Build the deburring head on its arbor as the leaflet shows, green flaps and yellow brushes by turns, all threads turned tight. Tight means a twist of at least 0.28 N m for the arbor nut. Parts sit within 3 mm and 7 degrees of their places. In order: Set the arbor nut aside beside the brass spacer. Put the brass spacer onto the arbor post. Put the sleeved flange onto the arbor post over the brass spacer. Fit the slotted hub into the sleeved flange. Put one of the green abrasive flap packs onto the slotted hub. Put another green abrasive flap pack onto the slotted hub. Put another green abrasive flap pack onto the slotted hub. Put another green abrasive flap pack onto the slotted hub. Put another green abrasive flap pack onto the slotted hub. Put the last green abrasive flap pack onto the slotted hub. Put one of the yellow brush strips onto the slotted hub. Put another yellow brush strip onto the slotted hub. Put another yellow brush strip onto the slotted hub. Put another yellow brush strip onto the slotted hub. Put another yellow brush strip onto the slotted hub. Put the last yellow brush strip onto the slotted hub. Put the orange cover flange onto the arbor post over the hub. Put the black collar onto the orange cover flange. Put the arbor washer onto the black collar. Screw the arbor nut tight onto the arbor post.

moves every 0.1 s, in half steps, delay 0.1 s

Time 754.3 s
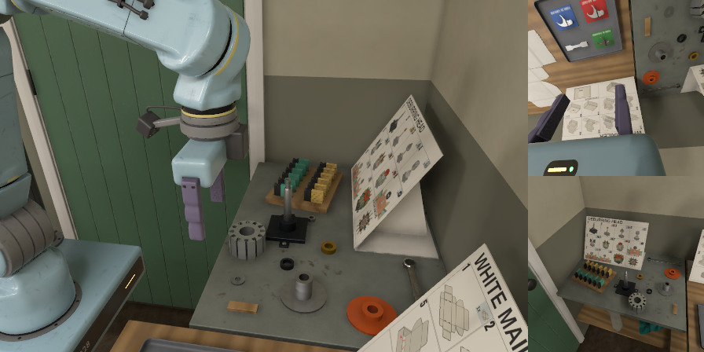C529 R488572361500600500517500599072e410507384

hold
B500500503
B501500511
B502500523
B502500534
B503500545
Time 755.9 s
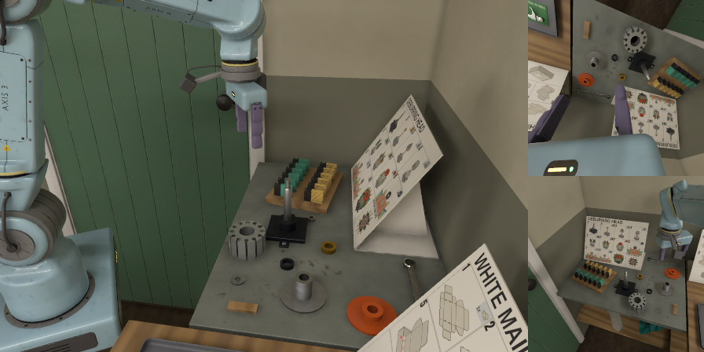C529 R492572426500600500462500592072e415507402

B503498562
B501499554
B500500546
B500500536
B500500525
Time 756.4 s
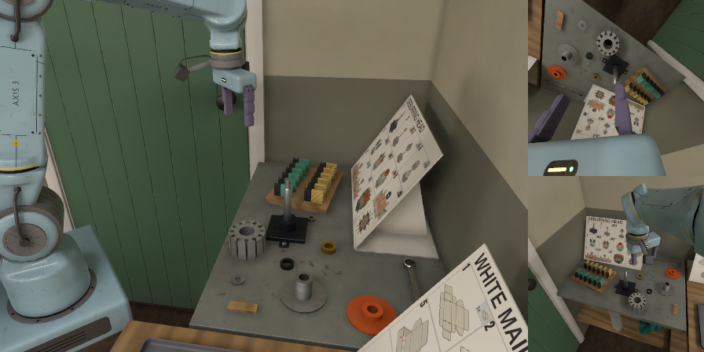C529 R484572449500600500443500582072e413507410

B500500513
hold
hold
R510510507500502500500 B500500500
R518522516500504500494
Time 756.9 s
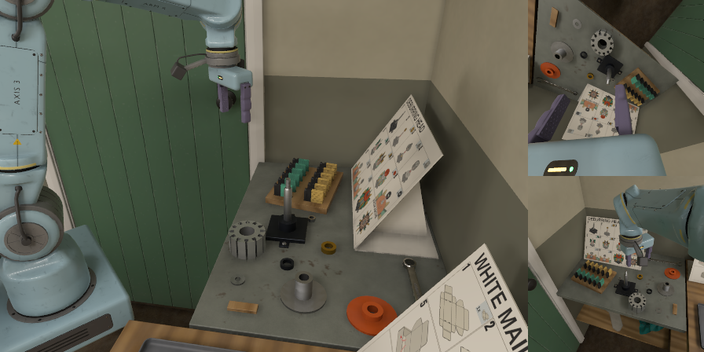C529 R482572452500600500441500581072e412507411

R534540521500508500500
R547556524500512500490
R559572525500516500500
R564580529500518500494
R564582529500520500500
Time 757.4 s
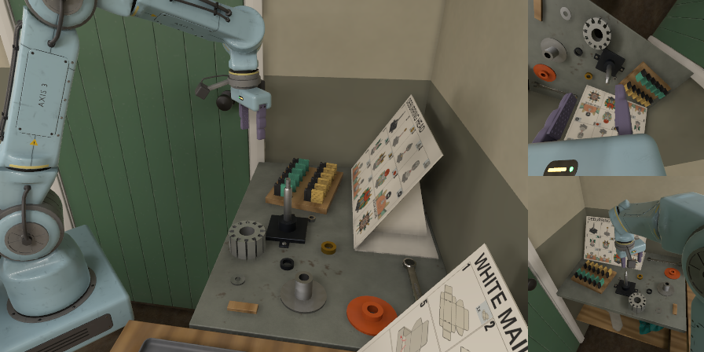C529 R494586458500600500449500586059e424511418

R565582530500520500494
R566582528500518497500
R564582529500518497495
R564582529501520498500
R565582530500520500494
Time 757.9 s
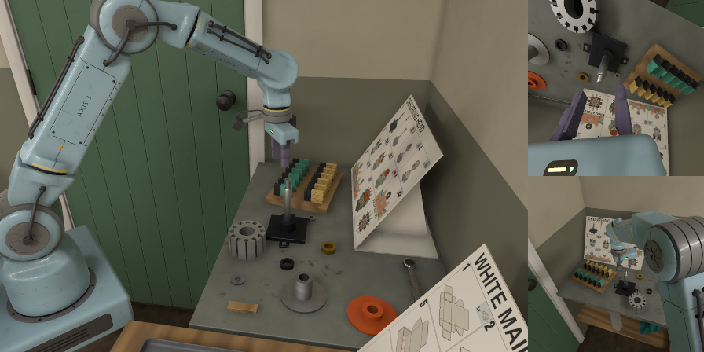C529 R511609466500600500466500594044e443523429

R565582530500518500500
R564582529501518498496
R559582525501518498500
R550582523501514498500
R533582516501510498500
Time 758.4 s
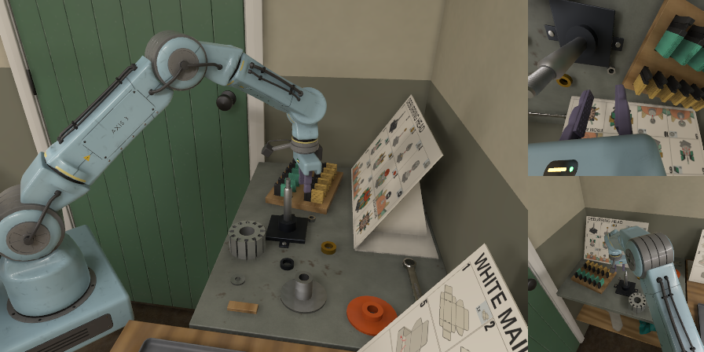C529 R528631473499600501482499598034e461541439

R520580507
R508570503
R502558501
R500534500
R500516500
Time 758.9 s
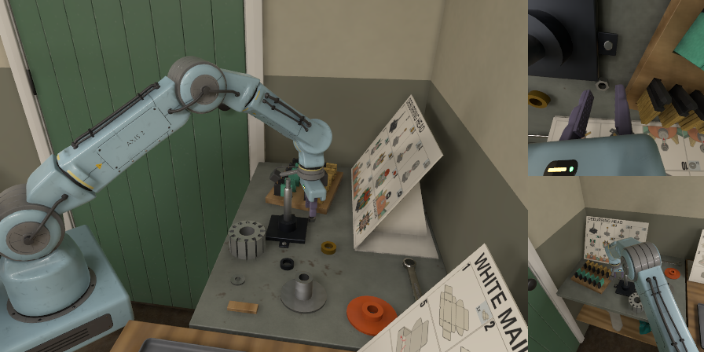C529 R531650475500600501485499599034e469554443

R500504500
hold
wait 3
R501500496
R503500492
R504506488500502500500
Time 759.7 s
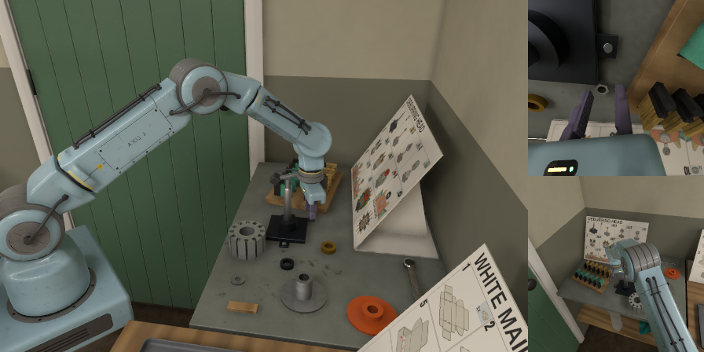C529 R531651475500600501485499599034e469555443

R504512488500502500496
R505516491
R502516494500502500496
R501512496
R500506497500500500500
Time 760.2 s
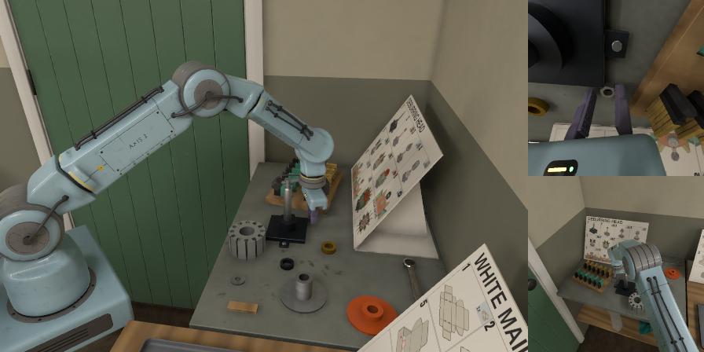C529 R532654472500600501487499599029e471557442

R500502500
hold
R500500500500500500471
hold
hold
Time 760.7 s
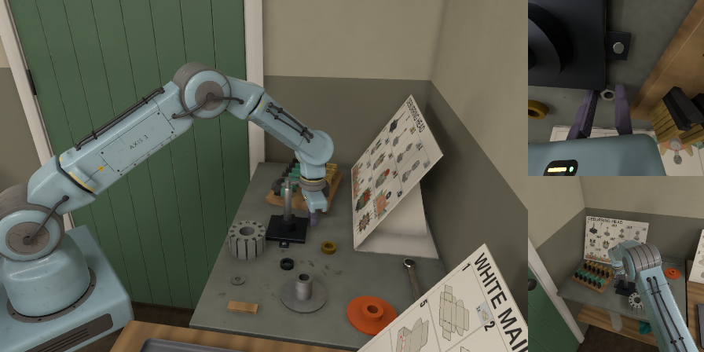C529 R532655472500600501487499599023e471557442

hold
hold
hold
hold
hold
R500492500
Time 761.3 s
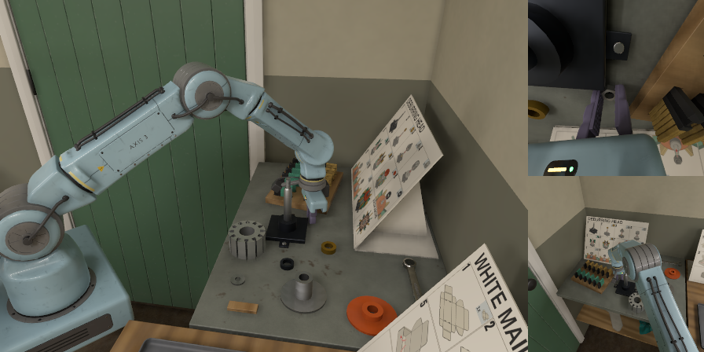C529 R532655472500600501487499599018e471557442

R500480500
R500456500
R500436500
R502420497
R503418490
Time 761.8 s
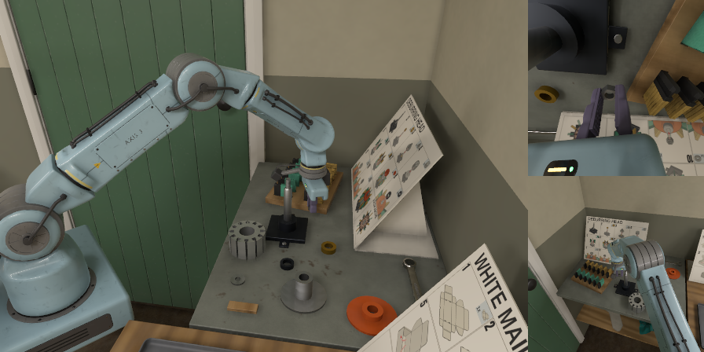C529 R532644472500600501487499599018e469552441

R508434466
R515456441
R523480414
R528496395500502500500
R531502388
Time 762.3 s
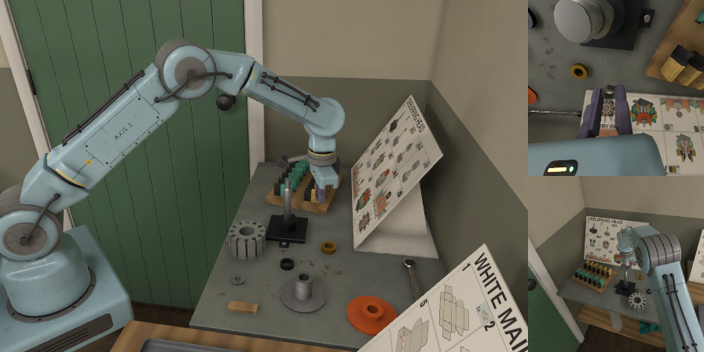C529 R536631457500600501487499599018e466544433

R531504388500502500500
R528510395
R523520407500502500500
R517540435
R509562462
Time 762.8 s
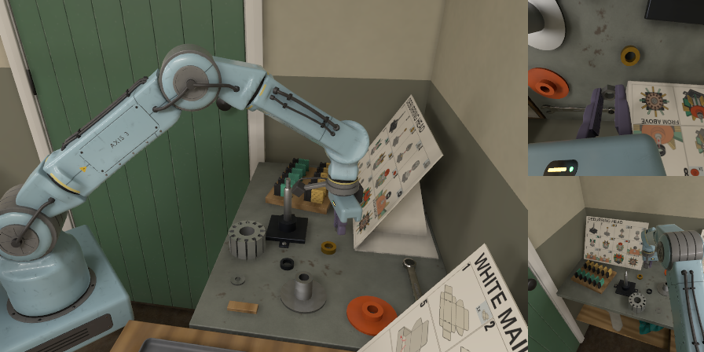C529 R544635429500600501489499599018e471544418

R504578485
R502578494
R500562500
R500542500
R500522500
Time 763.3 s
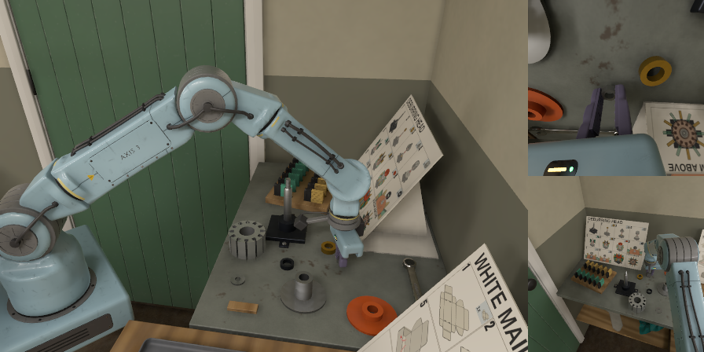C529 R544653426500600501489499599018e478553417

R500510500
hold
hold
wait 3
R500500500500500500510
R500500500500500500509
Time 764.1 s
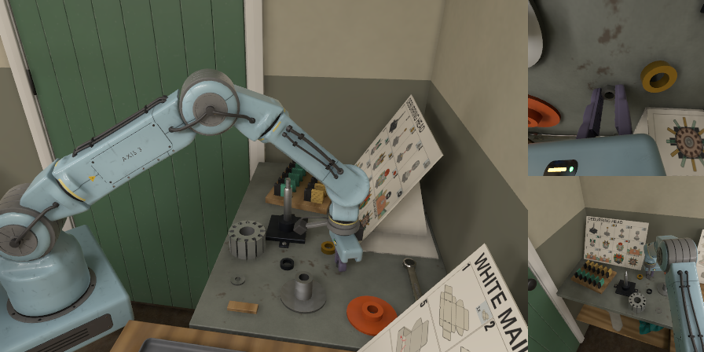C529 R544655426500600501489499599018e479555417

hold
hold
R500498503
R499496504
R501494506499502502500
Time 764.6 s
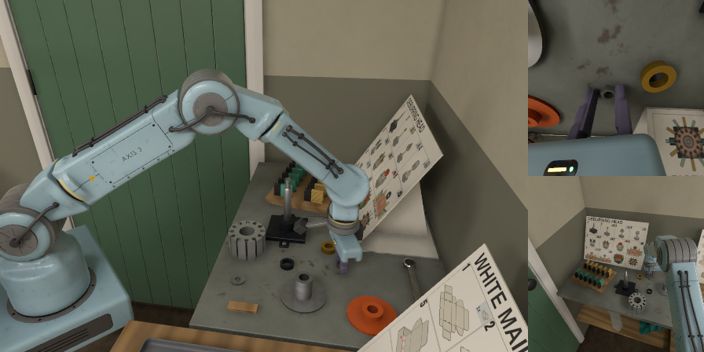C529 R544655426500600501489499599027e479555417

R499492504
R499488504500510507503
R497482508500524513500
R497482513501538521504
R497488518502548530500
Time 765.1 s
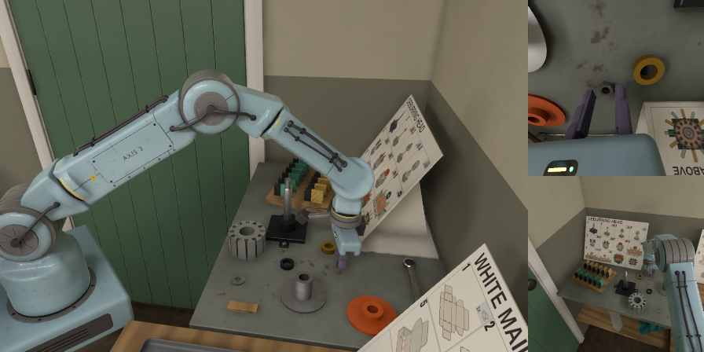C529 R544651428493600502502499600032e479555418

R498492519506554532503
R499492522510556533500
R499490522514556531504
R500492523517556531500
R499490524521556529504
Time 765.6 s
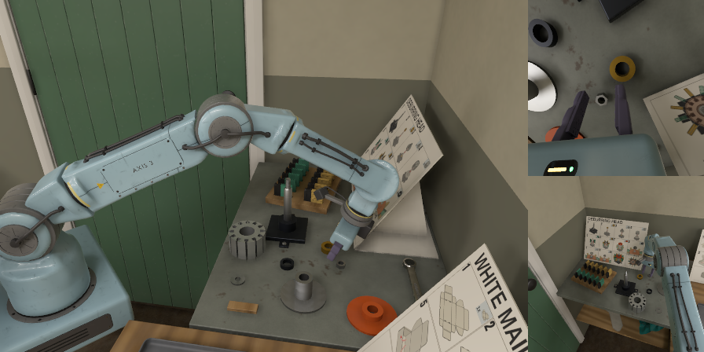C529 R544648433469593520551499586041e484566418

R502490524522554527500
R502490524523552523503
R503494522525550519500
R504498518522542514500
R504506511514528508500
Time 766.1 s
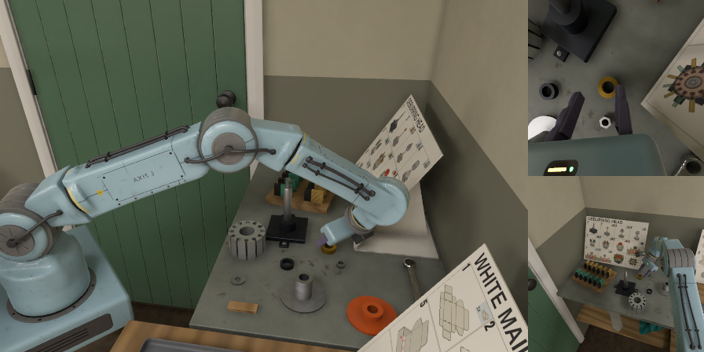C529 R544646440468577554586499552048e487570411

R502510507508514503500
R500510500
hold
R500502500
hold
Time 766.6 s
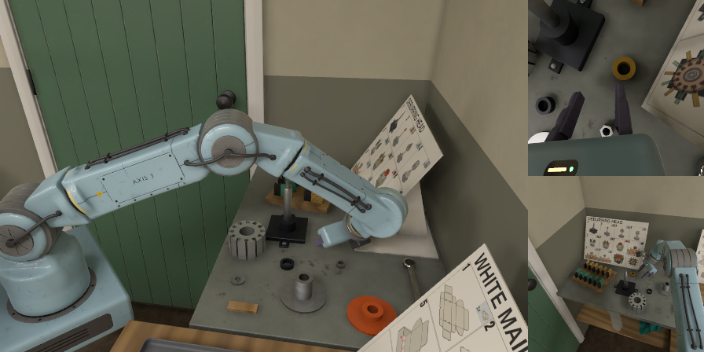C529 R545648441471574561590500543048e487570409

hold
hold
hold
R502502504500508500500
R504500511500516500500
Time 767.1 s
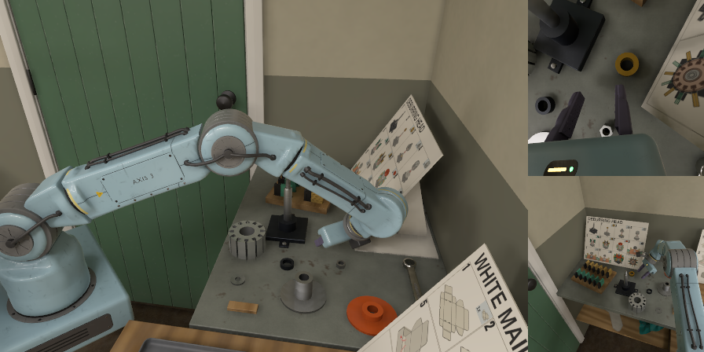C529 R545648441472574561590499543048e487571409

R511494521500532500500
R520490530500548500500
R522490534500556500500
R521494531500554500500e478460519
R515502524500538500500
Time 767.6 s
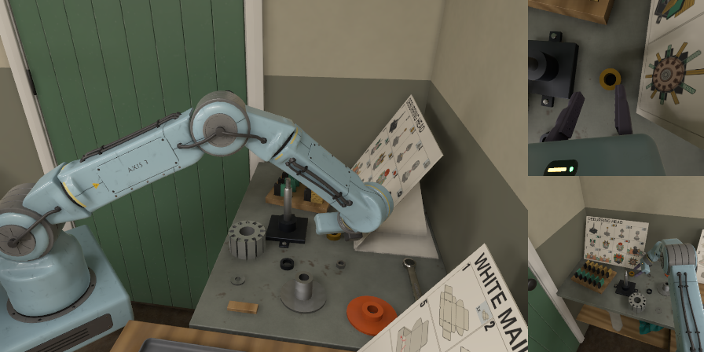C529 R549646448496574567600500506048e484563413

R509508512500522500500
R504510505
hold
R500504500
hold
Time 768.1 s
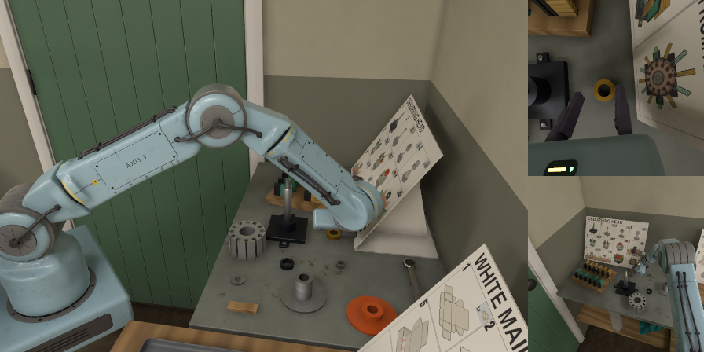C529 R551648450505574567600500492048e482560415

hold
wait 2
R499502504
R500504507
R500512507
R499520504
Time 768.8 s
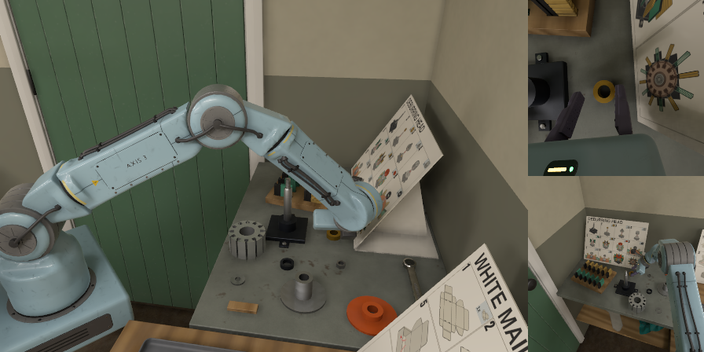C529 R551648451505574567600500492048e482561415

R498522503
R496518502500500500497
R497512500
R498506499
hold
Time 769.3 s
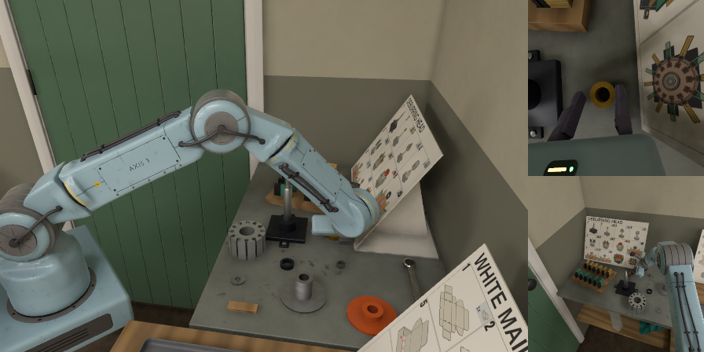C529 R550653452505574567600500492045e483563416

R500502500
R500502500500500500460
R500500500500500500460
R500498500500500500461
hold
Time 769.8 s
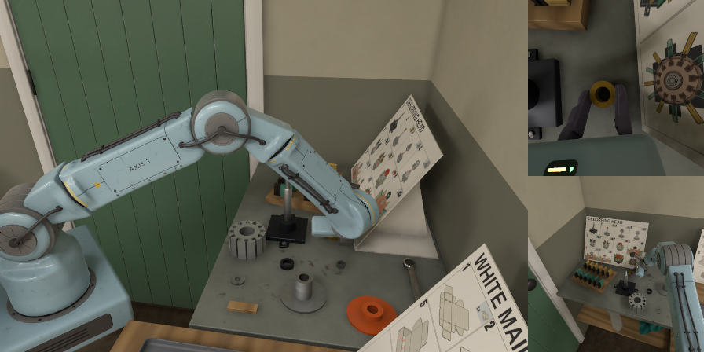C529 R550654452505574567600500492035e484564415

R500500500
hold
hold
hold
R500492500
R500480500
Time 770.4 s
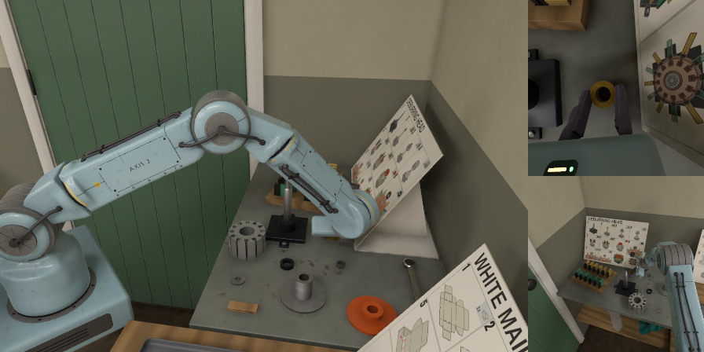C529 R550653452505574567600500492034e484564415

R497458500
R493438502
R481422505500498500500
R465416509500496500500
R450412512500494500500
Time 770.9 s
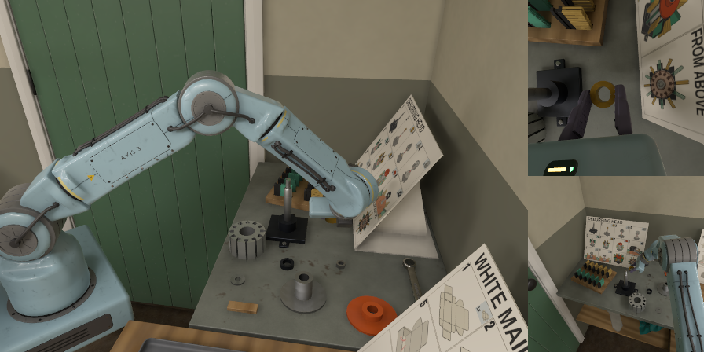C529 R547639453505574567600500493034e479555416

R441414515502492501500
R435414516502490501500
R435412516500492500500
R435414516500492500500
R438424515500492500500
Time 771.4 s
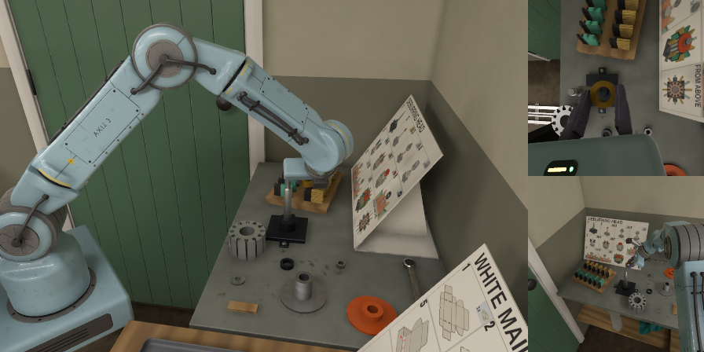C529 R531615457501574567600500500034e463535416

R450454512499492502500
R464490510
R481524505
R492536501
R500530500
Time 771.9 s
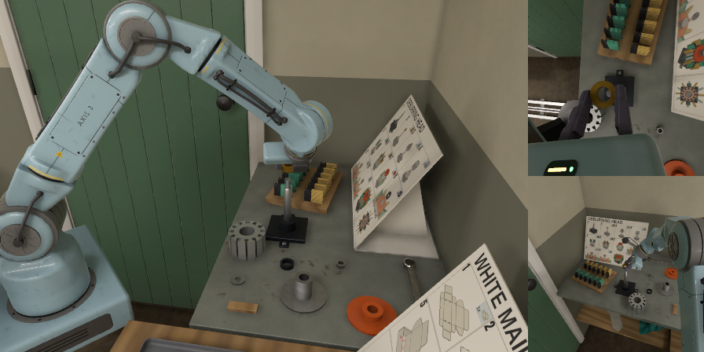C529 R520610459497574567600500504034e453526417

R502516501
R500506500
hold
hold
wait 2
R500504500
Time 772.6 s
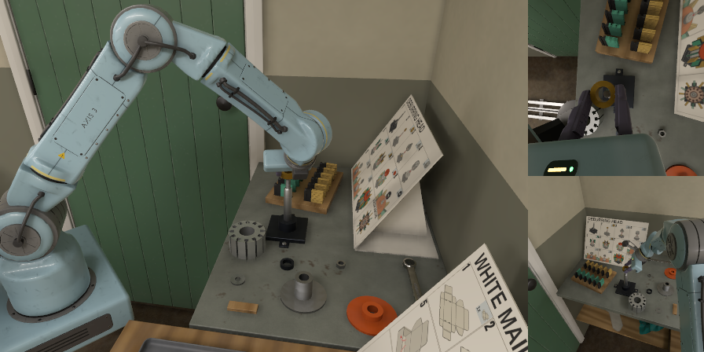C529 R521613459497574567600500504034e455528417

R500510500
R498522499
R498534499
R500536500
R502534501
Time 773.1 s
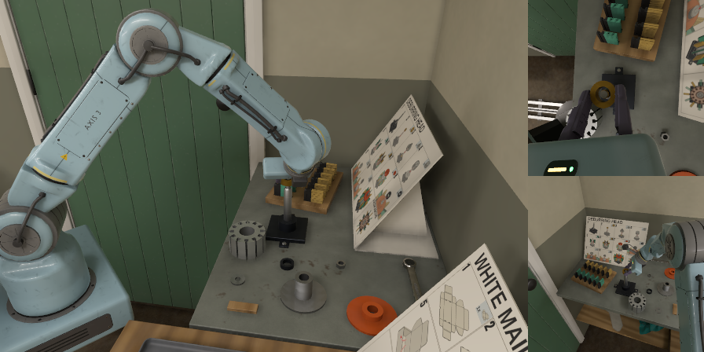C529 R520619459497574567600501504034e457530417

R500536500
R498542499
R500552500
R500562500
R500566500
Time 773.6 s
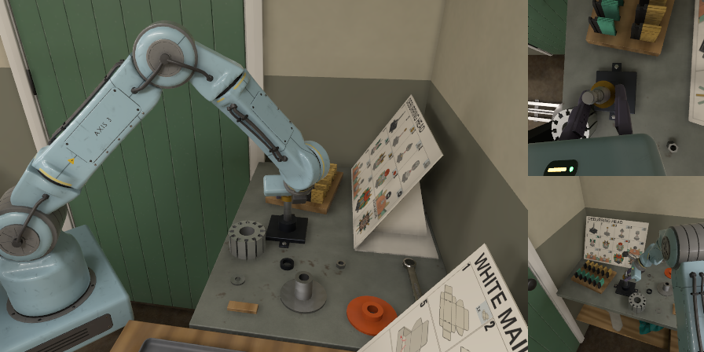C529 R521631459497574567600501504034e463535418

R500562500
R500548500
R499534502
R499518502
R500510500
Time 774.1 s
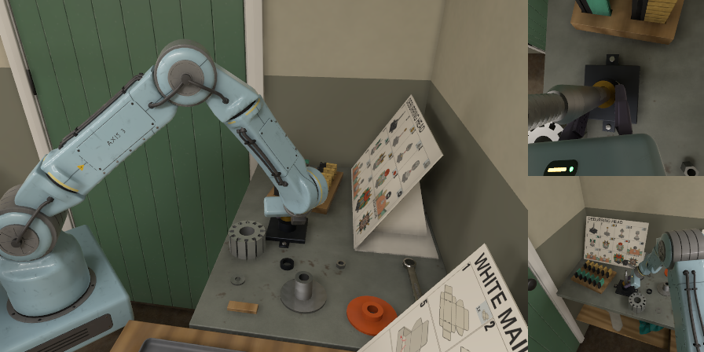C529 R520644459497574567600500504034e470542418

hold
hold
R500502500498500499510
R500502500498500499509
hold
hold
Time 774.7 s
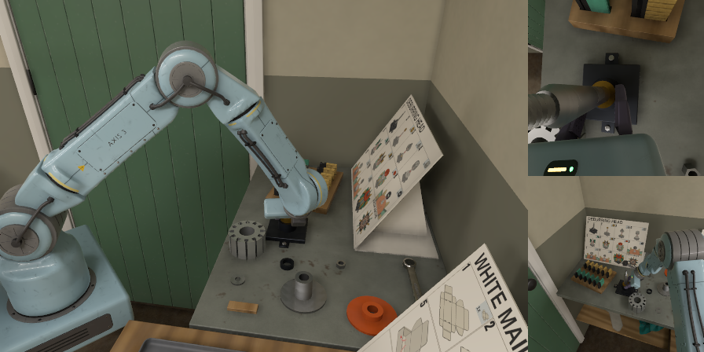C529 R521644459497574567600500504043e470543418

R499500502
R503498502
R504492501
R504486498
R502478491500494500500
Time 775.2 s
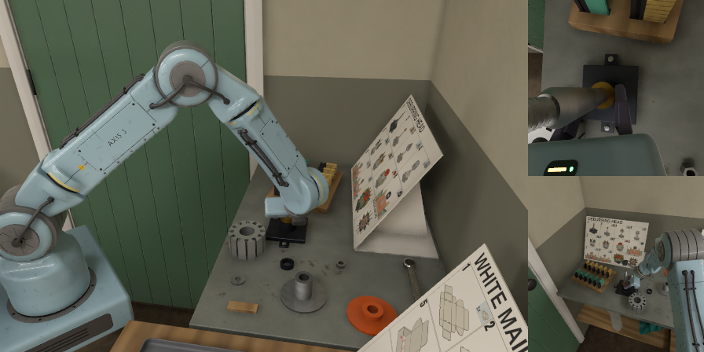C529 R521643459497574567600500504043e470543418

R500468480500484500500
R501466456498470499500
R500478427496452499500
R500490404494436498503
R502498393492430497500
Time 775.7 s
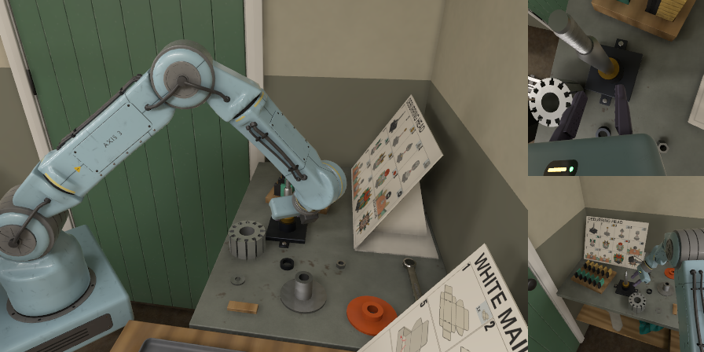C529 R521637447480576562595499532043e470542413

R501502387492426497504
R503504384494424495500
R502504388495428496500
R503506394495432496500
R503510417498444496500
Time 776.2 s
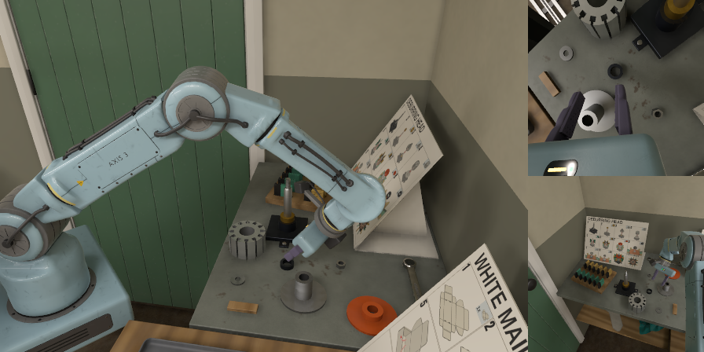C529 R522637417451580533555499584048e477550401

R503514447500464497500
R501514473498482499500
R500510490498492499500
R501506498
hold
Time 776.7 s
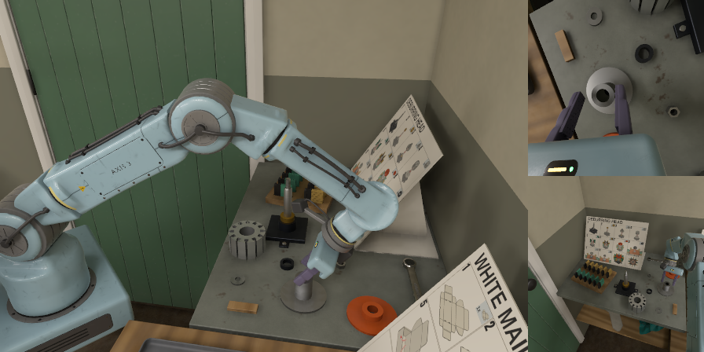C529 R522640407446582520533498594048e480554397

R500502500
hold
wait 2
R500502497
R501508496
R501518496499502502500
